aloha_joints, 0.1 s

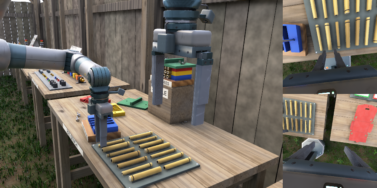R joints -21 133 26 117 126 -72 38, 482 -362 321, 0 0 -100, 0 -100 0, 128. L joints 80 27 -92 121 -102 89 -85, 473 70 51, 0 1 -100, 2 -100 -1, 33. Torso joints 710. Base. Camera 159 -754 495, 49 82 -28, 86 -51 2
[1.393, 0.477, -1.607, 2.110, -1.772, 1.557, -1.486, 0.26, -0.363, 2.322, 0.446, 2.034, 2.199, -1.256, 0.669, 1.00, 0.710, 0.000, 0.000, 0.000]

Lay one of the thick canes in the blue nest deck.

[1.390, 0.471, -1.612, 2.109, -1.776, 1.555, -1.501, 0.26, -0.363, 2.322, 0.446, 2.035, 2.199, -1.255, 0.669, 1.00, 0.710, 0.000, 0.000, 0.000]
